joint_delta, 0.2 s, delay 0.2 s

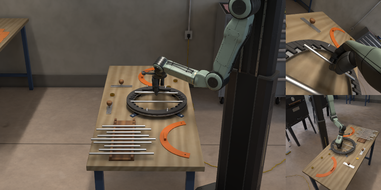R joints 89 9 88 -30 -75 56, 3 -532 52, 0 0 -100, -80 -61 0, 6, tips 19 44 148, 30 69 150, 9 69 150, -13 52 67. Torso joints 803. Base. Camera 1795 726 1140, -71 -54 -45, -60 80 0

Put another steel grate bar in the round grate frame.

R500500484498514509494t502524491i498488495m498487494r500500500 B500500500
